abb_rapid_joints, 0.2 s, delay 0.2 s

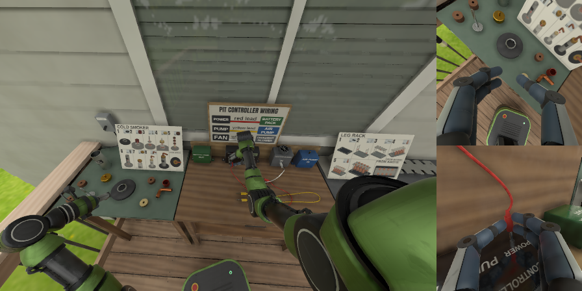R joints 12 28 75 -12 -105 -84, 635 -288 54, 15 45 -88, 32 82 48, 8, tips 0 -13 144, 12 12 145, -12 13 146. L joints 37 4 132 58 -105 92, 498 369 231, 57 8 -82, 30 -95 12, 23, tips 0 20 145, 12 -20 147, -12 -20 147. Torso joints 677. Base. Head -17 46. Camera 111 -24 824, 66 -21 -72, -30 -95 0
T_ROB_R: MoveAbsJ [11.6,28.0,74.8,-11.6,-105.4,-83.7], vmax, fine, tool0;
T_ROB_R: g_MoveTo 7.9;
T_ROB_R: Set_thumb [0.0,-12.8,143.7];
T_ROB_R: Set_index [11.5,11.9,145.3];
T_ROB_R: Set_middle [-11.5,12.5,145.6];
T_ROB_L: MoveAbsJ [36.6,3.9,131.6,57.7,-105.1,92.2], vmax, fine, tool0;
T_ROB_L: g_MoveTo 23.2;
T_ROB_L: Set_thumb [0.0,20.5,145.1];
T_ROB_L: Set_index [11.5,-19.8,146.6];
T_ROB_L: Set_middle [-11.5,-19.8,146.6];
Set_torso [677.2];
Set_base [0.0,0.0,0.0];
Set_head [-17.3,45.9];

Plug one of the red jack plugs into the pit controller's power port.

T_ROB_R: MoveAbsJ [11.7,29.8,71.9,-11.6,-104.3,-83.6], vmax, fine, tool0;
T_ROB_R: g_MoveTo 0.0;
T_ROB_R: Set_thumb [0.0,-2.9,139.6];
T_ROB_R: Set_index [11.5,4.7,142.6];
T_ROB_R: Set_middle [-11.5,3.4,141.7];
T_ROB_L: MoveAbsJ [36.5,3.9,131.6,57.6,-105.1,92.2], vmax, fine, tool0;
T_ROB_L: Set_thumb [0.0,20.7,145.2];
T_ROB_L: Set_index [11.5,-20.0,146.1];
T_ROB_L: Set_middle [-11.5,-20.0,146.1];
